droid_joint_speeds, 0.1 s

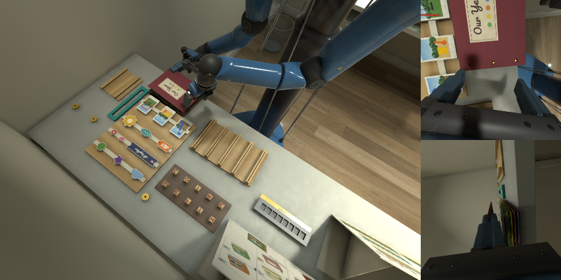R joints 88 -13 57 -85 87 -49, 307 -380 47, 100 -7 1, 1 -5 -100, 2. L joints -49 14 81 12 -85 129, 363 -173 88, -4 -26 -97, -99 17 0, 94. Torso joints 796. Base. Camera 759 201 788, -38 -26 -89, -69 72 8

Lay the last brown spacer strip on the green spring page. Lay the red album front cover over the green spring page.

[-0.01, -0.09, 0.22, -0.09, -0.12, 0.08, 1.00, 0.00, -0.01, 0.01, 0.00, 0.00, 0.00, 0.00, 0.000, 0.000, 0.000, 0.00]
